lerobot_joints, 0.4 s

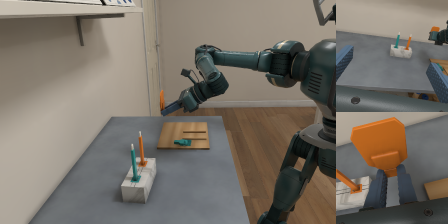R joints 101 64 -106 119 -147 98 103, 508 -405 204, 56 -66 -50, -76 -65 1, 16. L joints 29 34 17 143 -99 79 2, 382 170 364, 65 -75 -14, -76 -65 -6, 110. Torso joints 408. Base. Camera 1025 264 534, -58 -73 -37, -77 63 -5
{"right_j1.pos": 101.1, "right_j2.pos": 63.7, "right_j3.pos": -106.1, "right_j4.pos": 119.1, "right_j5.pos": -146.8, "right_j6.pos": 98.3, "right_j7.pos": 103.4, "right_grip.pos": 15, "left_j1.pos": 28.7, "left_j2.pos": 33.9, "left_j3.pos": 16.5, "left_j4.pos": 143.2, "left_j5.pos": -98.9, "left_j6.pos": 79.3, "left_j7.pos": 2.1, "left_grip.pos": 100, "t1.pos": 408.2, "forward.pos": 0.0, "left.pos": 0.0, "turn_left.pos": 0.0}

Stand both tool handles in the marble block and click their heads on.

{"right_j1.pos": 102.3, "right_j2.pos": 57.9, "right_j3.pos": -107.2, "right_j4.pos": 111.9, "right_j5.pos": -144.7, "right_j6.pos": 96.3, "right_j7.pos": 103.1, "right_grip.pos": 0, "left_j1.pos": 29.2, "left_j2.pos": 34.1, "left_j3.pos": 16.4, "left_j4.pos": 143.1, "left_j5.pos": -98.7, "left_j6.pos": 79.4, "left_j7.pos": 2.4, "left_grip.pos": 100, "t1.pos": 406.3, "forward.pos": -0.2, "left.pos": -0.1, "turn_left.pos": 0.0}
